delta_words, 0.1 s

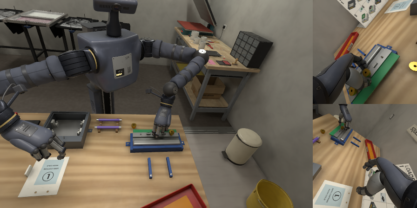R -282 470 295, 1 100 0, 100 -1 -8, 62, tips 15 8 125, 24 86 125, 6 86 125, -10 40 66, -22 39 60. L 83 601 545, 0 100 1, 23 -1 97, 35, tips 15 -22 124, 24 -72 125, 6 -71 125, -10 -40 66, -21 -39 60. Base. Camera 670, 8 61 78, 99 -13 0

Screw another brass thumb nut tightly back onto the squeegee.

R right 0 open 1t500500500i500500500m500500500r500500500l500500500 L right 0 ccw 21 close 1t500500500i500500500m500500500r500500499l500500499 B500500500
